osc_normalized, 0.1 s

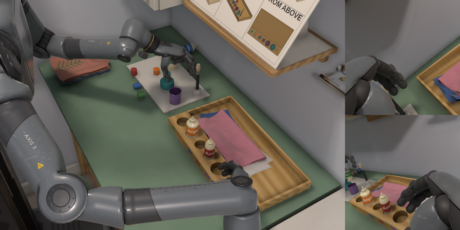R 528 -362 178, -32 70 -64, 87 48 8, 50, tips 16 14 124, 27 80 124, 6 80 125, -16 80 121. L 570 107 155, 20 -15 -97, -98 -2 -20, 62, tips 17 -7 123, 27 -86 125, 6 -86 125, -13 -40 67. Camera 261 -930 991, 19 70 -69, 96 -27 -1

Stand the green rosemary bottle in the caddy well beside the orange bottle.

[0.000, 0.000, 0.000, 0.000, 0.000, 0.000, -0.04, 0.000, 0.000, 0.000, 0.000, 0.000, 0.000, 0.000, 0.000, 0.000, 0.000, 0.000, 0.000, -0.039, 0.232, -0.010, 0.041, -0.055, 0.057, -0.31, 0.000, 0.000, 0.000, 0.000, 0.000, 0.000, 0.000, 0.000, 0.000, 0.000, 0.000, 0.000]
